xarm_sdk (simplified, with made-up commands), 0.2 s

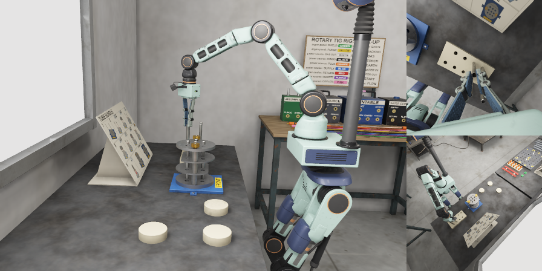R 559 -173 1033, 0 0 -100, 71 -71 0, 13. Base. Camera 476 1469 1360, 1 -97 -23, -100 -1 4
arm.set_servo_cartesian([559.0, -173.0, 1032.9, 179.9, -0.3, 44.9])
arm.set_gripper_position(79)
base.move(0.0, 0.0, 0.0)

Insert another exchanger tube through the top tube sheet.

arm.set_servo_cartesian([559.0, -173.0, 1056.9, 179.9, -0.3, 44.9])
arm.set_gripper_position(0)
base.move(0.1, 0.2, 0.0)
